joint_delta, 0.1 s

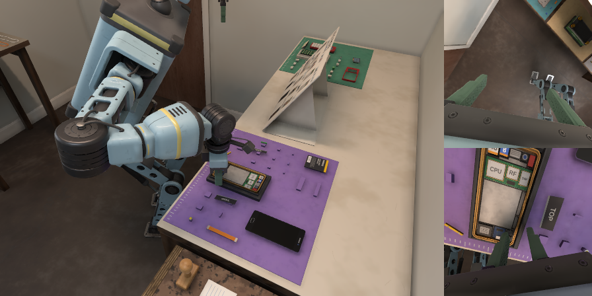R joints 88 100 -63 133 -91 81 -147, 325 -435 33, 0 0 -100, 3 -100 0, 32. L joints 48 103 7 123 113 -102 35, 345 429 208, 0 0 -100, 0 -100 0, 110. Torso joints 331. Base. Camera 332 -1022 689, 0 74 -68, 100 0 0

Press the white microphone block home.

R494509498505498491583501 L499501501500501501500500 B500500500
